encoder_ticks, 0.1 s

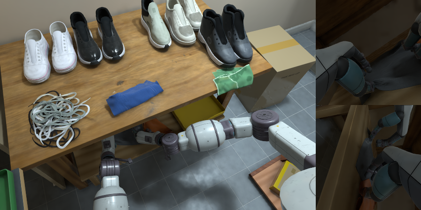R joints 104 17 -92 88 -8 -47 27, 885 161 380, 74 -18 -64, 36 92 15, 29, tips 20 33 153, 30 81 155, 6 83 155. L joints 59 39 -18 94 23 -26 20, 912 347 401, 53 -8 -84, -84 12 -54, 26, tips 21 -34 153, 30 -81 154, 6 -81 155. Torso joints 89. Base. Camera 342 345 1495, 50 -25 -83, -43 -90 1
3232,2241,997,3047,1963,1512,2357,29,20,33,153,30,81,155,6,83,155,2717,2495,1839,3121,2307,1751,2273,26,21,-34,153,30,-81,154,6,-81,155,89,0,0,2048

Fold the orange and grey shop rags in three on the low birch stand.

3225,2244,1001,3051,1950,1508,2363,20,21,37,153,30,75,155,6,78,155,2717,2495,1839,3121,2306,1751,2273,27,21,-34,153,30,-81,154,6,-81,155,89,0,0,2048
